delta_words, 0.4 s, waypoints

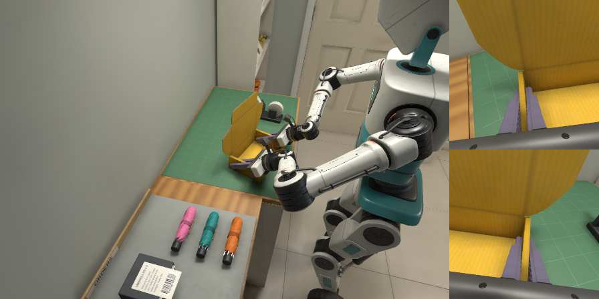R 177 828 1023, -69 55 47, 56 0 83, 10. L 51 820 837, -70 54 47, 56 0 83, 9. Base. Camera 851, 1 66 75, 100 -1 0

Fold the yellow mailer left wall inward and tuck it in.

R right 1 down 15 away 1 tipaway 3 cw 1 tipleft 3 close 1 L right 1 down 14 away 3 tipaway 1 tipleft 1 close 1 B500500500
